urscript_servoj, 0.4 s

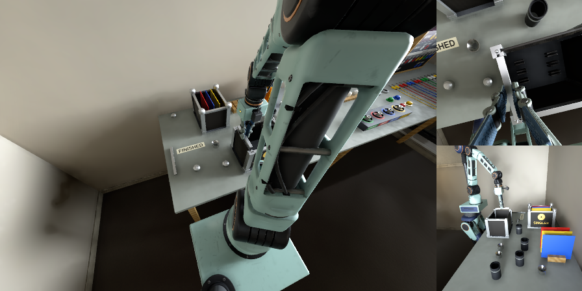R joints 30 8 4 125 1 45 -26, 372 -161 205, 5 -1 -100, 0 -100 1, 13. Torso joints 388. Base. Head -20 52. Camera -9 109 698, 58 -21 -79, -34 -94 0
servoj([0.5181, 0.1340, 0.0689, 2.1759, 0.0122, 0.7806, -0.4589])
rq_move(231)
set_torso([0.388])
set_base([0.000, 0.000, 0.0000])
set_head([-0.3507, 0.9077])

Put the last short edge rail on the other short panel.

servoj([0.5162, 0.1436, 0.0727, 2.1980, 0.0245, 0.7415, -0.4624])
rq_move(255)
set_head([-0.3491, 0.9077])
